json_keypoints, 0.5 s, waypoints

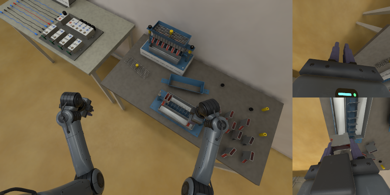R 429 -239 193, 0 -1 -100, 95 -32 0, 54. L 360 370 206, 0 0 -100, 100 0 0, 17. Base. Camera 215 9 966, 36 6 -93, 16 -99 0
{"right": {"points": [429.1, -238.2, 312.8, 393.9, -227.4, 192.8, 463.9, -250.7, 192.8]}, "left": {"points": [360.6, 370.2, 325.7, 378.7, 369.9, 205.7, 341.6, 370.0, 205.8]}, "base": [0.0, 0.0, 0.000]}

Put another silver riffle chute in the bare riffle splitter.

{"right": {"points": [536.1, -121.8, 307.1, 504.8, -107.5, 187.1, 567.6, -135.6, 187.1]}, "left": {"points": [361.0, 370.3, 325.9, 379.2, 370.0, 205.9, 342.1, 370.1, 206.0]}}
